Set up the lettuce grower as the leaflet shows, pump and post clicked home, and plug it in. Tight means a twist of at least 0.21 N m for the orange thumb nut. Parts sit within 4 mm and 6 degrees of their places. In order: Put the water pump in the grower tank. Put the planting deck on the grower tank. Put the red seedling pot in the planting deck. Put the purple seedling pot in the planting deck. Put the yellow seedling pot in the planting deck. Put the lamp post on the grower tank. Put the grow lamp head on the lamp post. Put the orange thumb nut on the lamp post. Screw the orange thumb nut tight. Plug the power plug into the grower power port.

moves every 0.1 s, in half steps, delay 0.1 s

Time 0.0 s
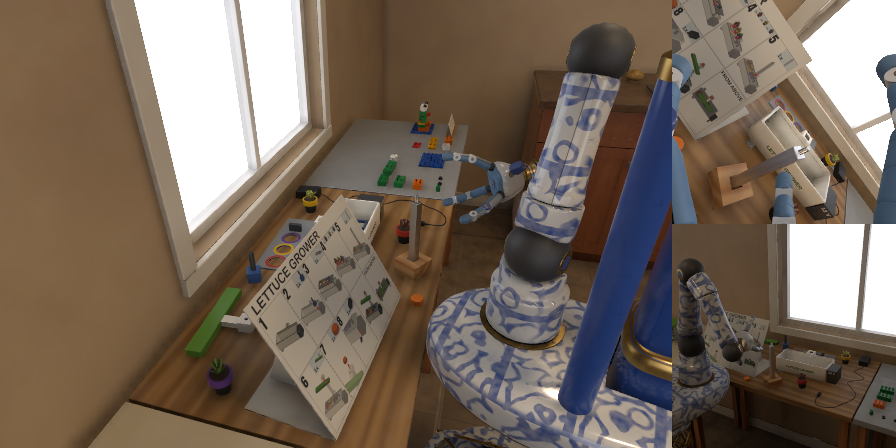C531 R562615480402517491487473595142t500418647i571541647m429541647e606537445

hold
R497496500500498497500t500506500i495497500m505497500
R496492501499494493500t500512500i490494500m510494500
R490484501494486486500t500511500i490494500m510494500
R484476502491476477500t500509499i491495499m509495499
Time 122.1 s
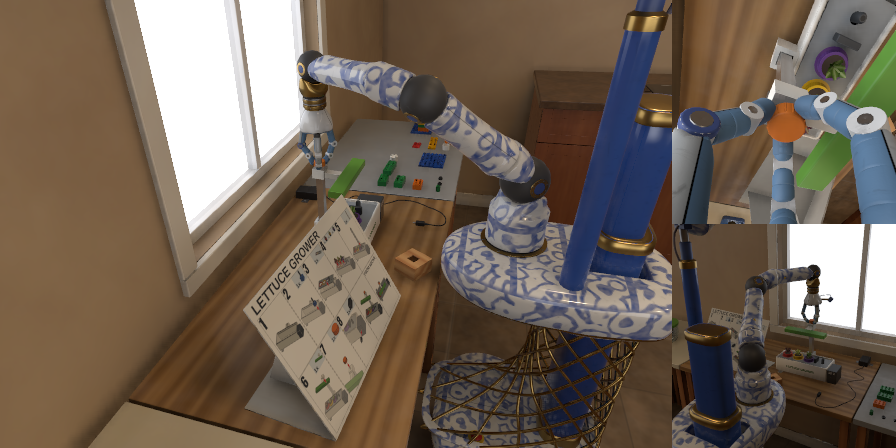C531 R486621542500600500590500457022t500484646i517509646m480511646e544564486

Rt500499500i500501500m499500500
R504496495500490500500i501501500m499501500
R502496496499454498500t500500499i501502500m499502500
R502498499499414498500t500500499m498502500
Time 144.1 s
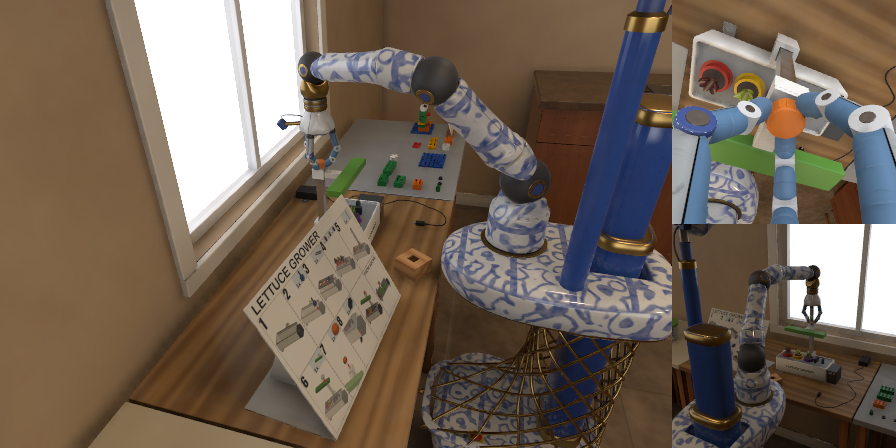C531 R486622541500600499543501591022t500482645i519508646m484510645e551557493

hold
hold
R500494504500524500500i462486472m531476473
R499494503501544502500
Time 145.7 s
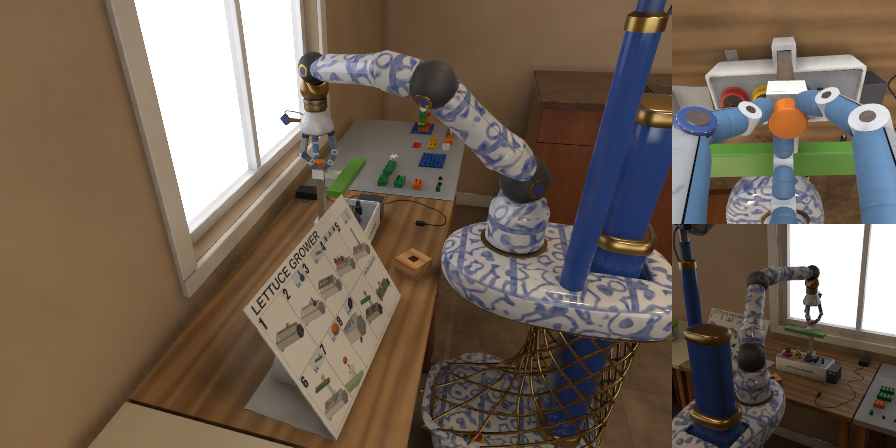C531 R486622541500600500577500564022t500483645i520507646m484509645e549558491

R503494505500528500500
R503494505500544500500
R503494505500534500500t500526484i458491471m532476472
hold
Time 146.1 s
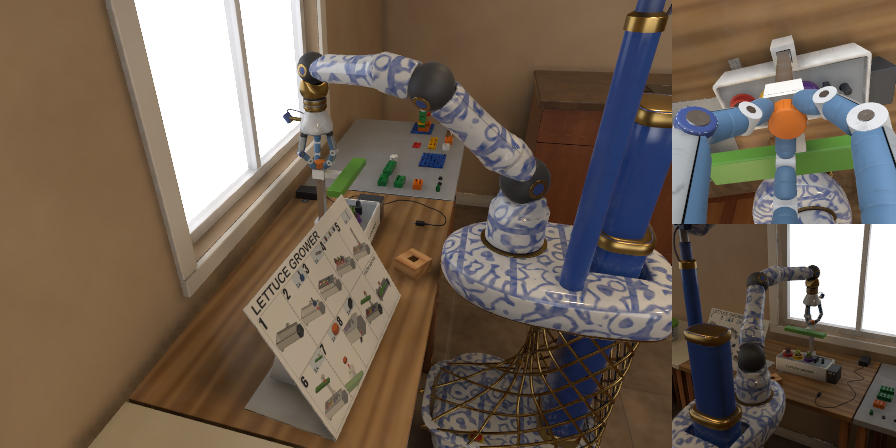C531 R486622541500600499588500548022t500483645i520504646m485512646e549559490

Ri457495471m530473472
hold
R505494504503506501500i457496471m529472473
R505494504503526501500
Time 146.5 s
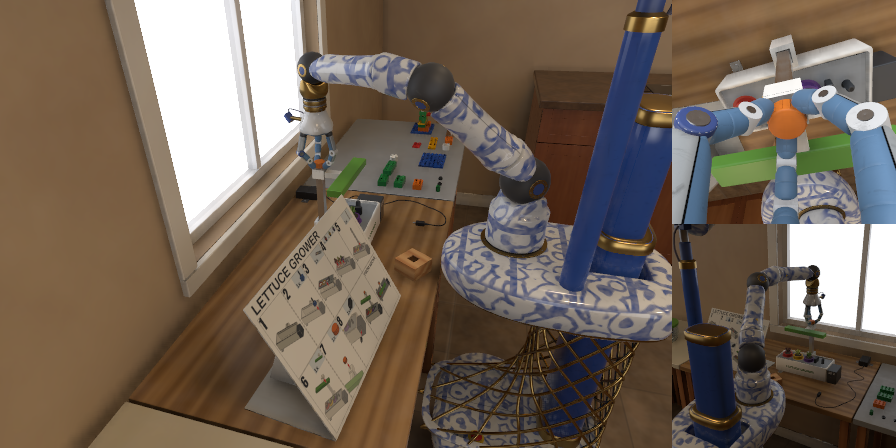C531 R486622541500600500589500546022t500483645i520504646m485512646e548559490

R505494504500544500500
R505494504500536500500t501525485i456498471m529471472
R505494504
Rt501525485i455500471m527469472
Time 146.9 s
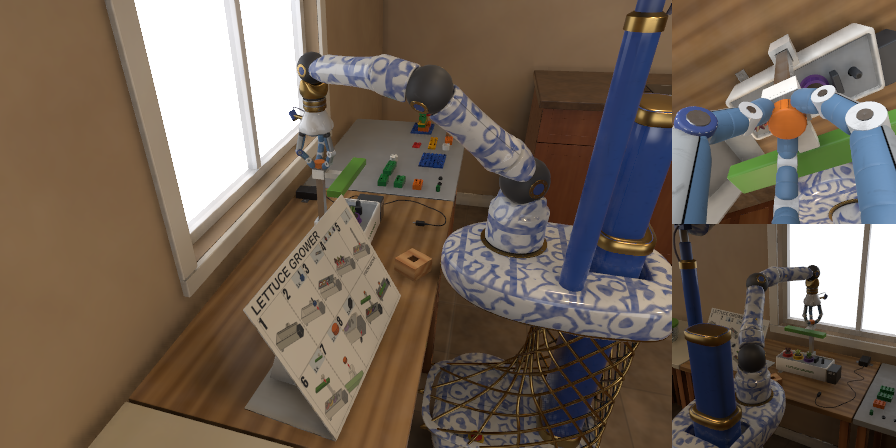C531 R486622541500600500597500526022t500483645i520503645m485512646e548560489

hold
Rt501519490i462499478m525475479
R505496504500492500500t500507497i487498494m509491495
R505498504500482500500t500499500i501500500m500500501
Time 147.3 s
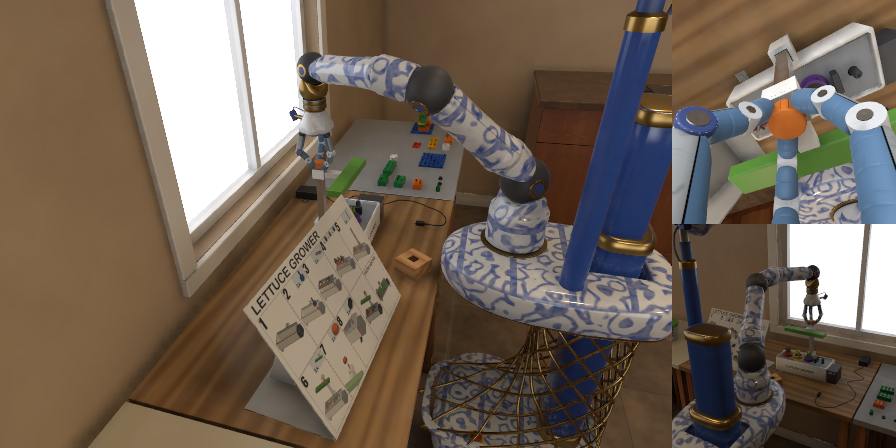C531 R486622541500600500596500526022t500483645i520503646m485513646e548560489

R504498502500476500500i501501500m499500500e502498499
R502498503500476500500t500499499i501502500m499501500
R502492503500484500500t500499499i501502500m499501499
R504482502t500495500i504505500m495503500
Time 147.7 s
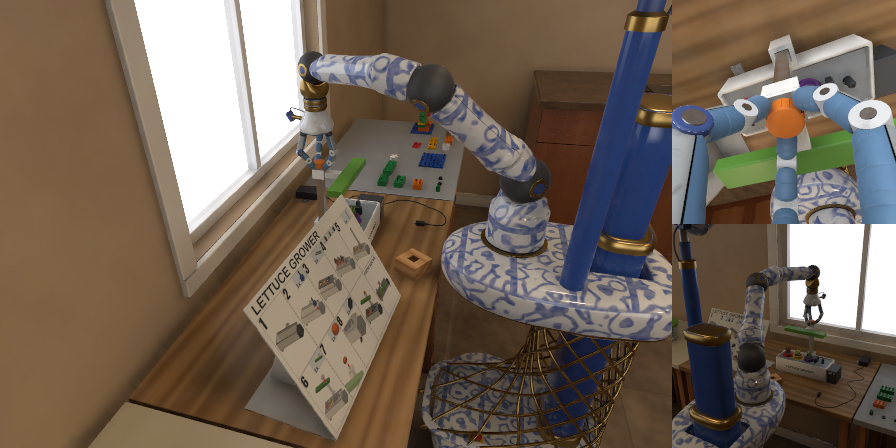C531 R486622541500600500591500542028t500479645i522504646m482513647e548560489

R504462502501502502500t500488501i507509501m489505500
R506442506502506503500t500487500i506510500m490503500
R512418512504516507500t500493500i503507500
R517402516505524511500t500499500i501504500
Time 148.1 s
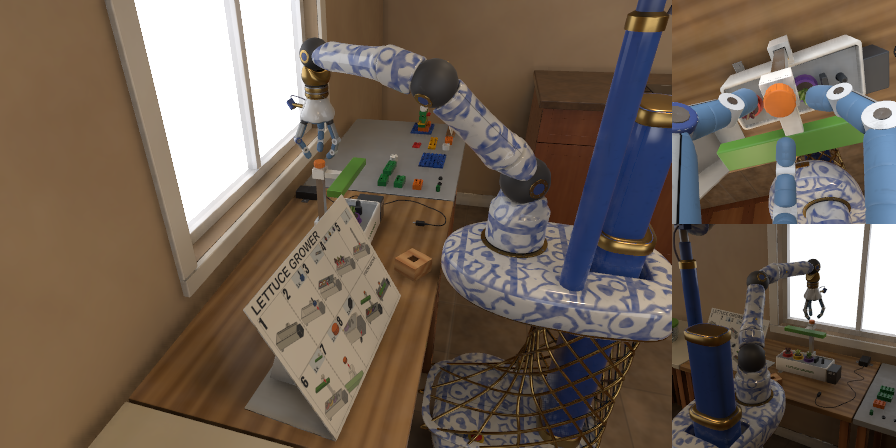C531 R487609543497600502593502537049t500466646i528514646m473517646e551556491

R520392518504526514500t500501501
R521388520505528516500
R521390523503528517500i500501500m500499500
R521390523502528515500e516486523
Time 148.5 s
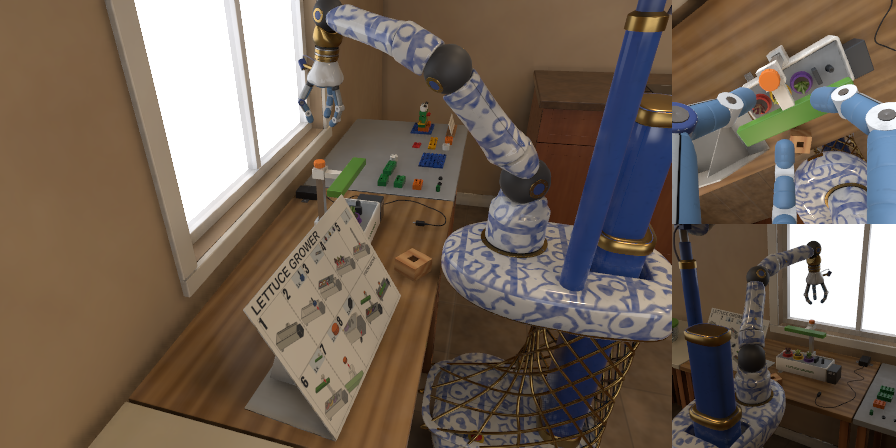C531 R491589547488599506597511521050t500467647i528515646m472517646e557551493

R523392523502528515500e510490529
R525398522502528515500
R534410526499528514500
R543424532498528513500
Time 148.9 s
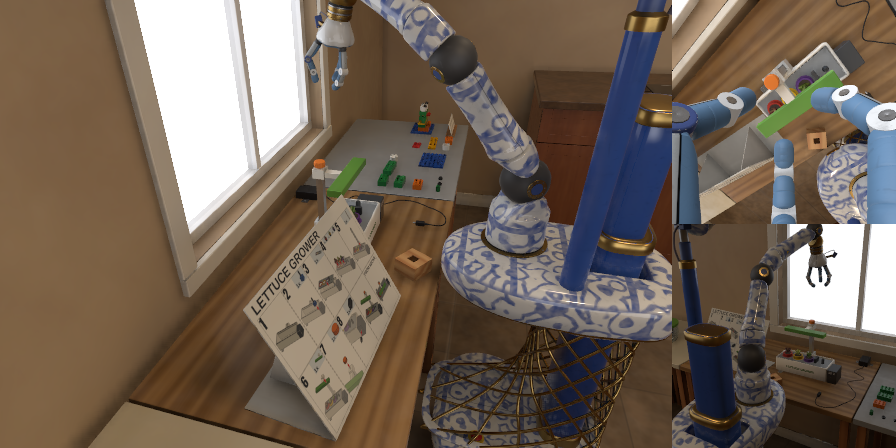C531 R496566552478597511598522501050t500467647i528516646m472516646e560548499

R556442539497528511500
R568456543496528509500
R580470547495528508500
R589482551494528506500
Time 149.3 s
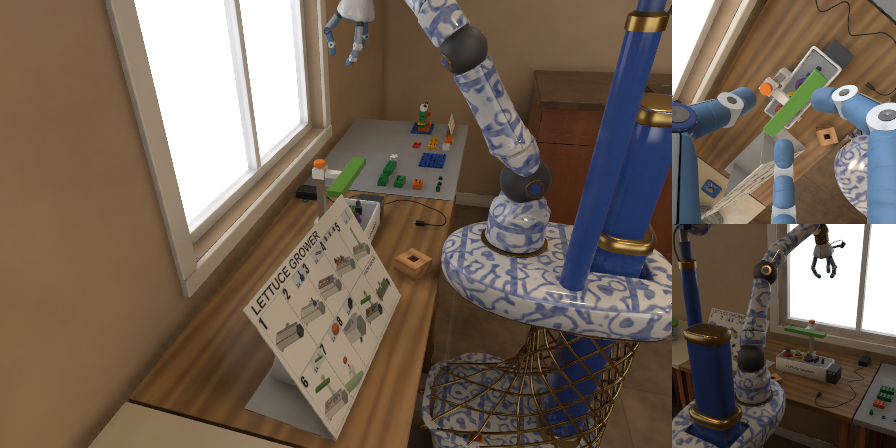C531 R508555560473595513594529480050t500467647i528516646m472516646e566545504

R596492554493528504500
R600498557495528503500
R601500558495528503500e532488506
R601500556495528503500
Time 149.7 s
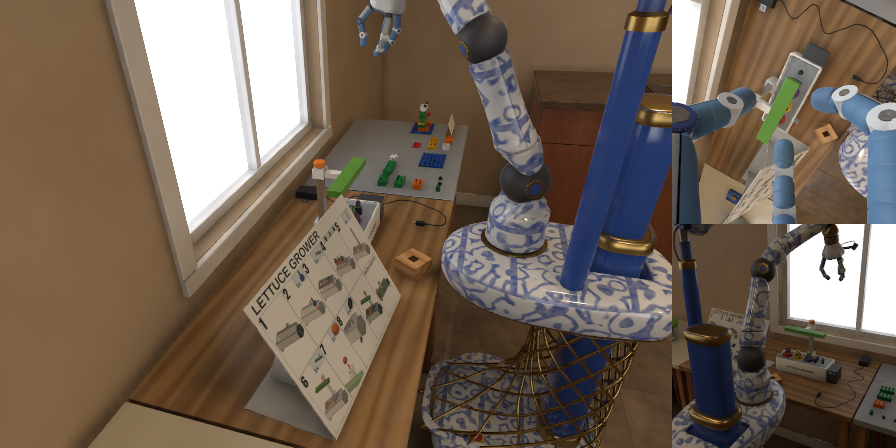C531 R528553572472595514586531460050t500467647i528516646m472516646e576540504

R600500557494528501500
R600500557494528501500
R593506554495528503500
R586516546494528506500
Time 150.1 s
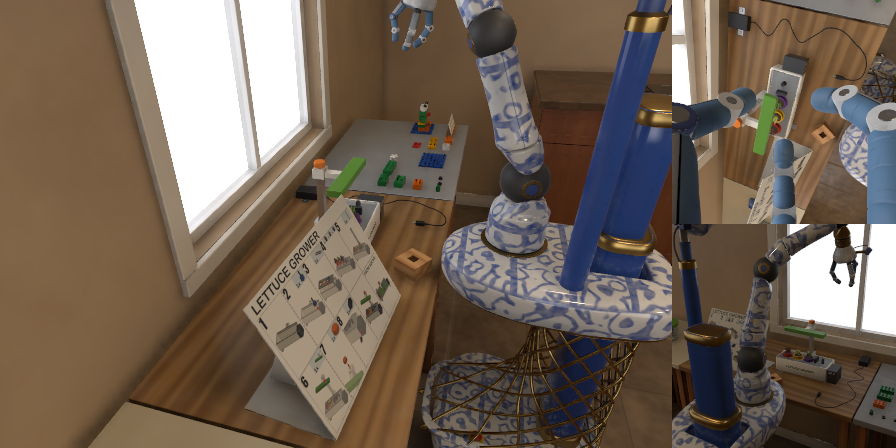C531 R550553585473595515575531442050t500467647i528516646m472516646e581539508

R575532539494528506500
R562546533494526509500
R547562523495526510500e510494482
R537578515493526511500
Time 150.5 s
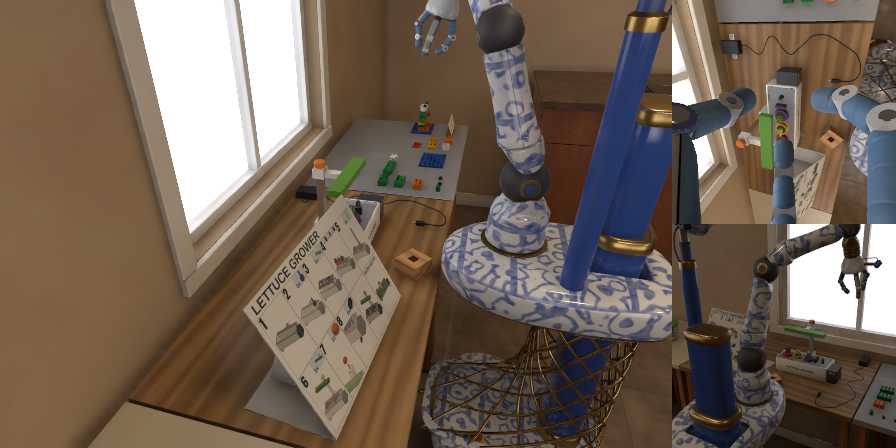C531 R566564593469594516558531425050t500467647i528516646m472516646e586537509

R523594507493526511500
R515604502491526512500
R511610498492526514500
R509612499492526514500
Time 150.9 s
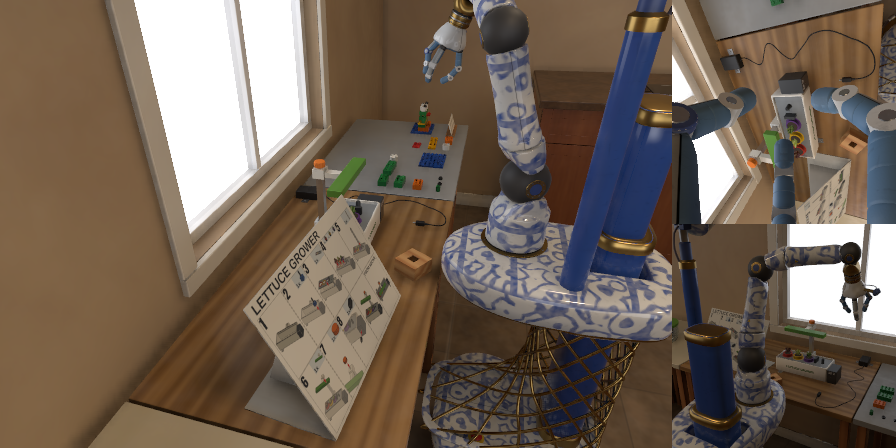C531 R569582594464592515542531414049t500467647i528516646m472516646e586537505

R508614498489526513500
R509614499488526514500
R509614499488526514500
R511614498489524513500
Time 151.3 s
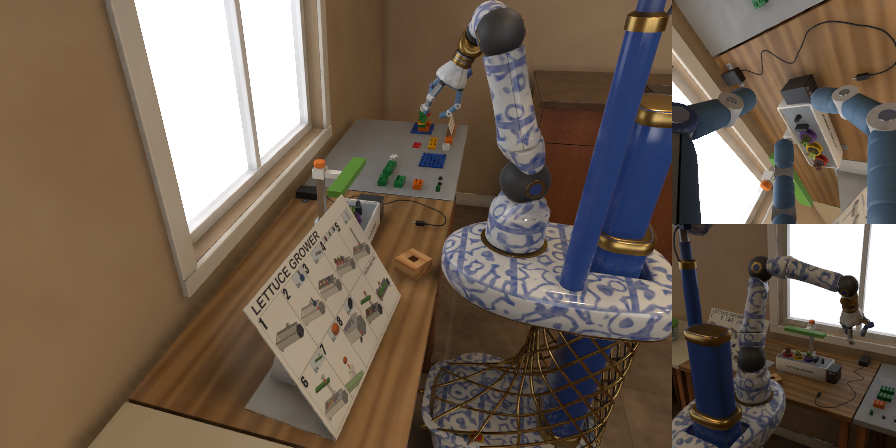C531 R570607594457589515521526406049t500467647i528516646m472516646e584537504

R508614498489524513500
R509614499488524514500
R509614499486524515500e465524570
R509616499486524515500e451536581
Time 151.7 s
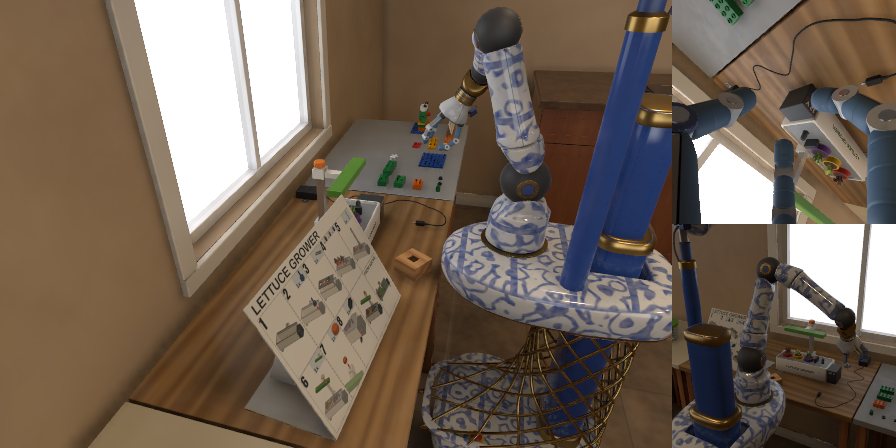C531 R572631593450585515501518402049t500467647i528516646m472516646e586538513

R508616498485524514500e450548591
R509608499487522513500e459552590
R506568499492514510500
hold
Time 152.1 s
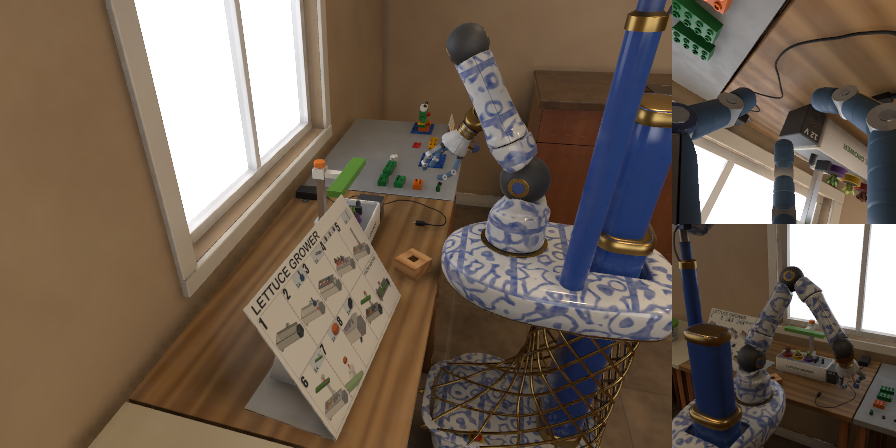C531 R573654593444581515484507402049t500467647i528516646m472516646e576547532

hold
hold
hold
R500500500
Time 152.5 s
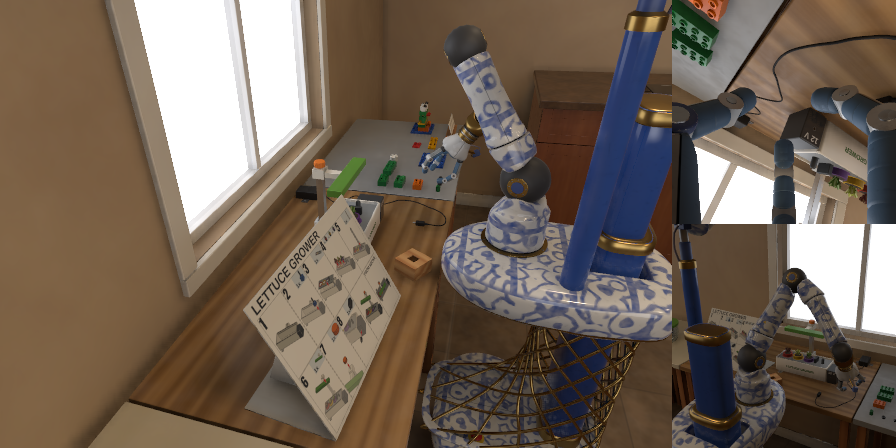C531 R574655593443581516483507402050t500467647i528516646m472516646e575549534

R500520500498504501500
R502554499492510507500
R504566500491512508500
R507552500492510507500
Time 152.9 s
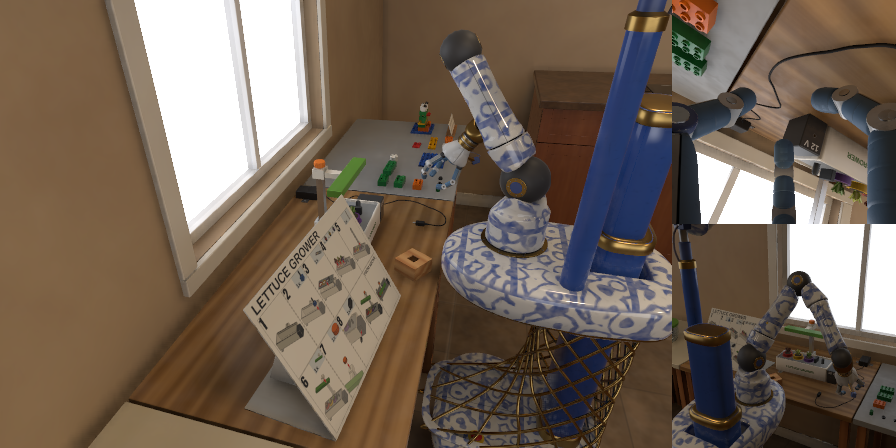C531 R574662592442580515478503402049t500467647i528516646m472516646e574552539

R503526498496506505500
R502510499
hold
hold
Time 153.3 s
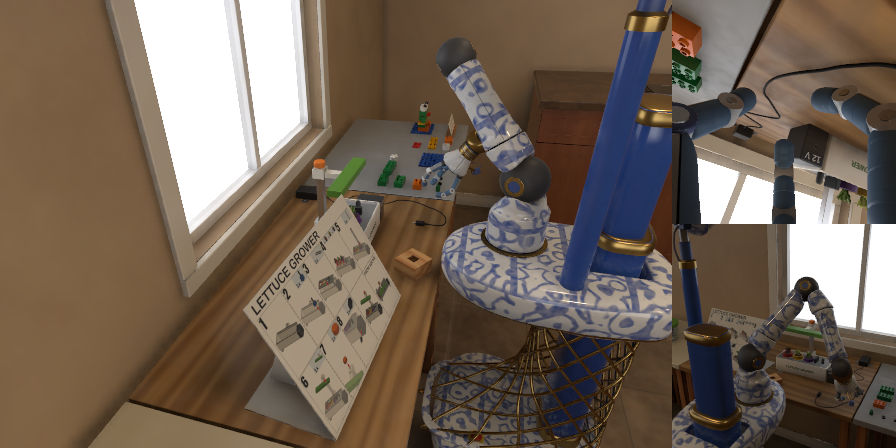C531 R574668592440579515475500403050t500467647i528516646m472516646e573557546

hold
B499503500
B497510501
B495520501
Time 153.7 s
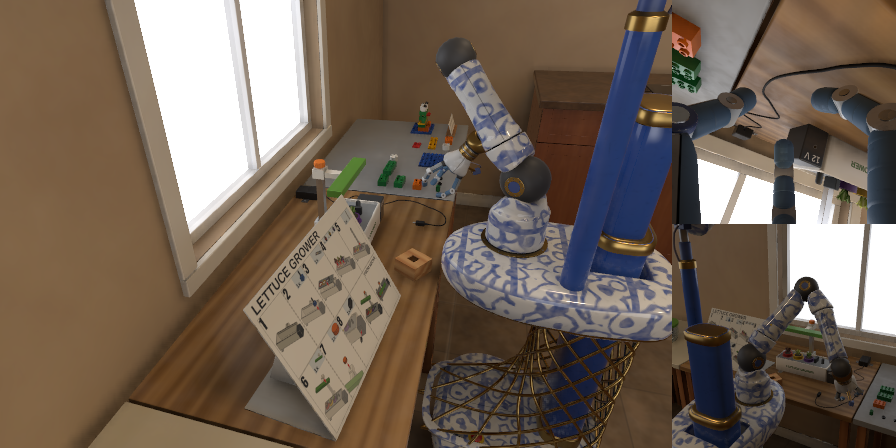C531 R574668592440579515475500403050t500467647i528516646m472516646e573557545

B492530502
B489538502
B488542502
B488543502
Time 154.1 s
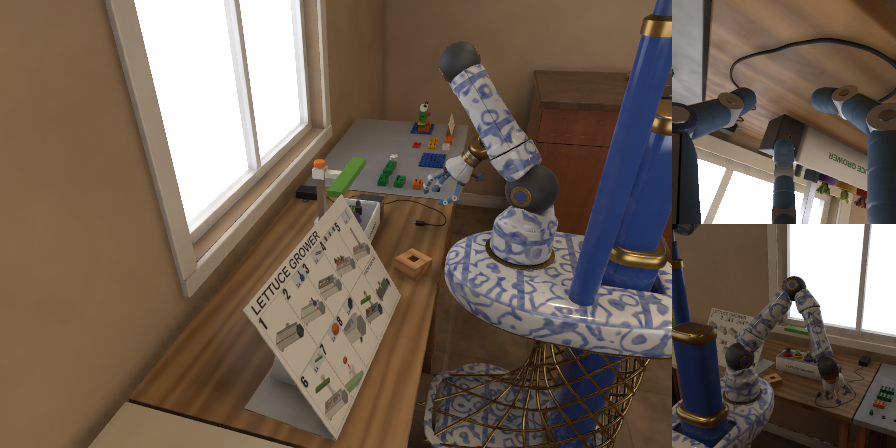C531 R573668577440579515475500403050t500467647i528516646m472516646e572557533

B489542502
B490538502
B491530502
B494520501
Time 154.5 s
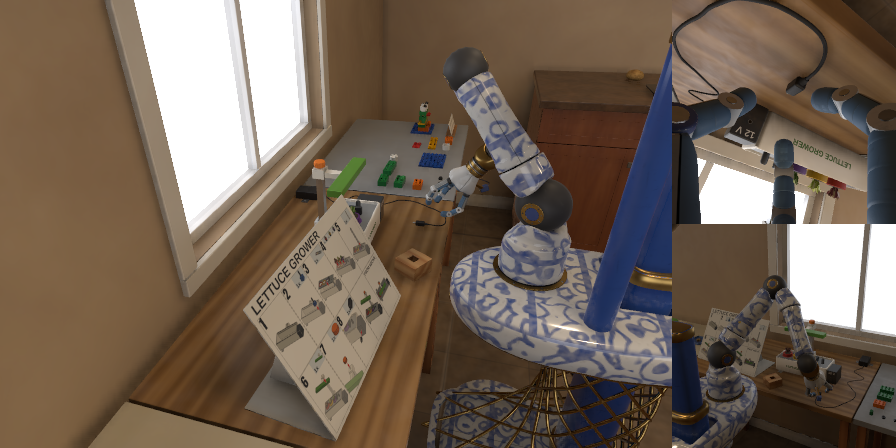C531 R572667559440579515476500403050t500467647i528516646m472516646e571557515

B497510501
hold
hold
hold
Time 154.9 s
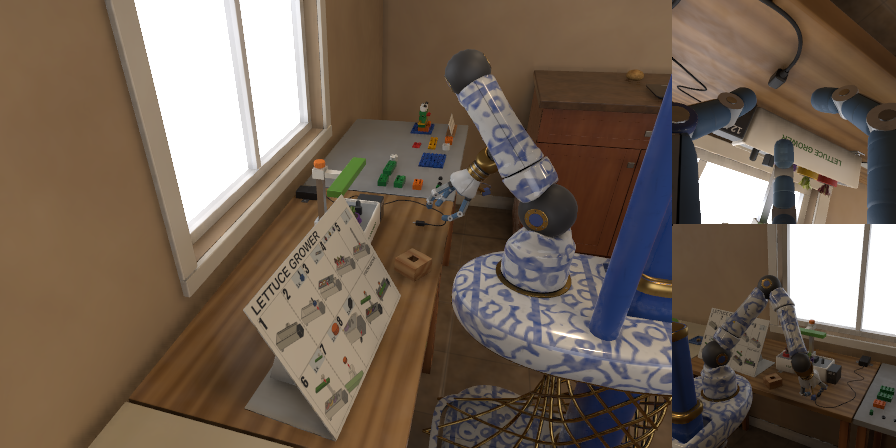C531 R572668555440579515476500403050t500467647i528516646m472516646e571557508

hold
R492502498
R485502495500498500500
R488502495
